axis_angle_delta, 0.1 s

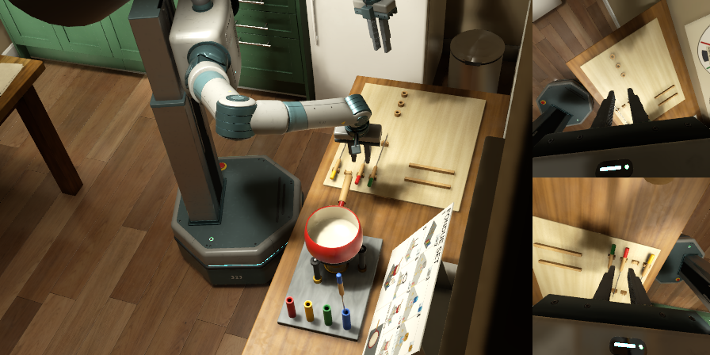R 533 -419 114, 4 24 -97, -98 20 1, 30. L 615 -90 270, 15 -13 -98, 75 -63 20, 30. Base. Camera 519 -1809 1588, -14 66 -74, 99 6 -13

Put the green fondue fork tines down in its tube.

right position: 3.8 2.8 -4.0; rotation: 0.75 -0.27 -0.60 8.5
left position: 0.0 0.0 0.0; rotation: -0.63 0.76 -0.15 0.1
base: 0.0 0.0 0.0
